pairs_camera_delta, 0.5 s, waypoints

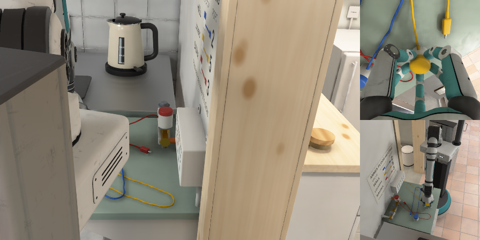R -318 56 1101, -6 88 46, -100 -9 3, 34, tips 0 -24 145, 23 -7 145, 14 21 145, -15 20 145, -24 -8 145. Base. Camera 625, 6 -88 -46

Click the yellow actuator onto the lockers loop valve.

position x=+7 y=-57 z=-6 rotation rx=+0.2 ry=+4.7 rz=+2.6 grip=-15 thumb thumb_x=+0 thumb_y=+28 thumb_z=-18 index index_x=-37 index_y=+12 index_z=-30 middle middle_x=-23 middle_y=-32 middle_z=-29 ring ring_x=+24 ring_y=-33 ring_z=-30 little little_x=+36 little_y=+11 little_z=-28 | base forward=+0 left=+0 turn_left=+0.0
